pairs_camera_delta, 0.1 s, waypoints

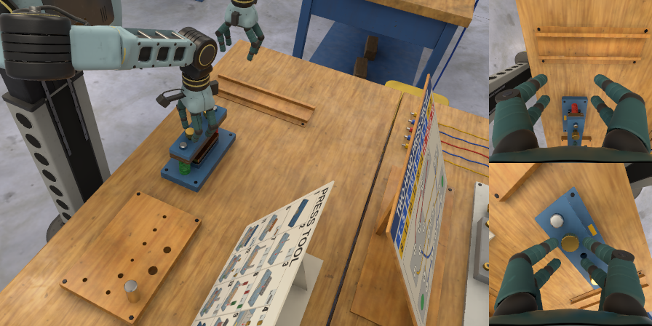R -115 -84 959, -7 67 74, -51 -66 54, 33, tips 18 -25 131, 19 25 131, -19 24 131, -19 -24 131. L -15 -320 1106, -7 66 74, 90 36 -23, 66, tips 19 41 131, 19 -41 131, -19 -41 131, -19 41 131. Camera 803, 7 -66 -74

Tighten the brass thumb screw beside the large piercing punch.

R: position x=-17 y=-7 z=+5 rotation rx=+4.6 ry=-41.9 rz=-46.7 thumb thumb_x=+0 thumb_y=+0 thumb_z=+0 index index_x=+0 index_y=+0 index_z=+0 middle middle_x=+0 middle_y=+0 middle_z=+0 ring ring_x=+0 ring_y=+0 ring_z=+0 | L: position x=+0 y=+0 z=+0 rotation rx=+0.3 ry=-0.1 rz=+0.1 grip=+2 thumb thumb_x=+0 thumb_y=+1 thumb_z=+0 index index_x=+0 index_y=+0 index_z=+0 middle middle_x=+0 middle_y=+0 middle_z=+0 ring ring_x=+0 ring_y=+1 ring_z=+0
